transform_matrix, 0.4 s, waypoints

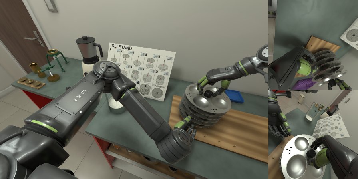R 553 -163 183, -1 1 -100, 6 100 1, 40, tips 15 20 125, 24 74 125, 7 74 125, -10 40 66, -22 39 59. L 424 -99 115, 91 -42 -4, 4 -1 100, 13, tips 15 -33 124, 21 -61 125, 4 -61 125, -13 -61 121, -28 -63 110. Base. Camera 102 27 541, 68 25 -69, 34 -94 0
right matrix: -0.998 0.060 -0.006 0.553 0.060 0.998 0.013 -0.163 0.007 0.013 -1.000 0.183; gripper: 0.040; thumb: 0.015 0.020 0.125; index: 0.024 0.074 0.125; middle: 0.007 0.074 0.125; ring: -0.010 0.040 0.066; little: -0.022 0.039 0.059
left matrix: 0.420 0.036 0.907 0.424 0.907 -0.014 -0.420 -0.099 -0.002 0.999 -0.039 0.115; gripper: 0.013; thumb: 0.015 -0.033 0.124; index: 0.021 -0.061 0.125; middle: 0.004 -0.061 0.125; ring: -0.013 -0.061 0.121; little: -0.028 -0.063 0.110
base: 0.000 0.000 0.000

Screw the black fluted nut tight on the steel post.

right matrix: -0.999 0.052 -0.004 0.553 0.052 0.999 0.004 -0.164 0.004 0.004 -1.000 0.184; gripper: 0.033; thumb: 0.015 0.024 0.125; index: 0.024 0.070 0.125; middle: 0.007 0.070 0.125; ring: -0.010 0.040 0.065; little: -0.021 0.039 0.059
left matrix: 0.421 0.036 0.906 0.423 0.907 -0.015 -0.420 -0.099 -0.002 0.999 -0.039 0.115
